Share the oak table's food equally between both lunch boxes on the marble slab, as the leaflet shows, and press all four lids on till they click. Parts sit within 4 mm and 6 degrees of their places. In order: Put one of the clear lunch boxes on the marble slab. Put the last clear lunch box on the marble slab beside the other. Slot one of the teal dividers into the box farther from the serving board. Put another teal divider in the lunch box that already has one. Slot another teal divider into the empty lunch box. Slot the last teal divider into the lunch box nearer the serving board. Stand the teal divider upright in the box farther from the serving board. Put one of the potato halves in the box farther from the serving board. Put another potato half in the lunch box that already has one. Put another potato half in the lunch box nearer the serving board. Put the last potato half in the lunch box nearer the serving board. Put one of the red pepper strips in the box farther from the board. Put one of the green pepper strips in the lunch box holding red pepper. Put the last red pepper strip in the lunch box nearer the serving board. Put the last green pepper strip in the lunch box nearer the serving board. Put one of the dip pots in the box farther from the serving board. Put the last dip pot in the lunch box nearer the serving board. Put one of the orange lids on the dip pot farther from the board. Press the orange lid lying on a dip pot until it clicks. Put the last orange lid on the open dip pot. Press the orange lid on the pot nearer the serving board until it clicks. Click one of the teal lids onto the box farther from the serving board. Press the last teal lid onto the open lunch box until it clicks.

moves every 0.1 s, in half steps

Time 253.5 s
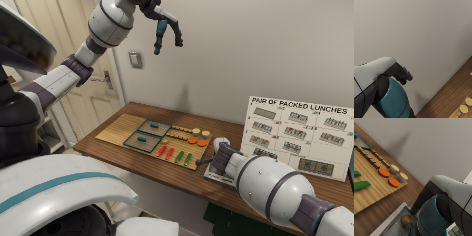C535 R541668407511596527515471595010t521536653i523579655m509554593e578593266 L490557471500600500433500426119t522514652i530370654m506370654e383576462

R500486500t500501500i500499500m499500500
R500472500m500500501
R500464500e505472501
R500466500e505472501
R500480500i500501500e503484501
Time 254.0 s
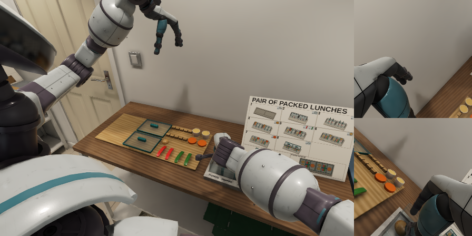C535 R541661407512596527515471595008t521537653i523578655m508554593e579589266 L489557471500600500433500426119t522514652i530370654m506370654e383576462

Re500496500
hold
hold
R493470504
R483442510t500499500i500502500
R456440528497498499500t500495500i499505500
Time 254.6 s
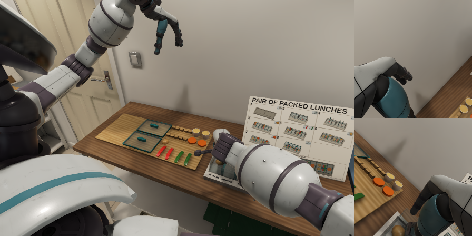C535 R539655408512596527515471595009t521537653i523579655m508555593e580586266 L490557471500600500433500426119t522514652i530370654m506370654e383576462

R429462545496496500500t500492500i499508500e502488578
R412482560498496501500i499507500e499500599
R407496563498496501500e491510606
R407500563494492501500t500498500e486510609
R406496561492488502500e480500607
